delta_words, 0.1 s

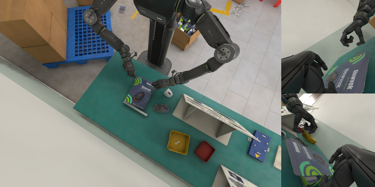R -55 915 419, 18 81 -56, 25 -59 -77, 18, tips 14 18 90, 14 61 91, 5 37 62, -9 34 55, -18 33 50. L 93 907 342, -62 77 -13, 76 63 16, 18, tips 13 -18 90, 14 -61 92, 5 -36 62, -8 -34 55, -18 -34 49. Base. Camera 1776, -1 95 30, 100 1 0

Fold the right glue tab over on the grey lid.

R right 0 close 1t500500500i500500500m500500499r500500500l501500499 L right 3 down 1 near 1 tipaway 3 ccw 2 tipright 10t500500500i500500500m500500499r500500499l500500500 B500500500
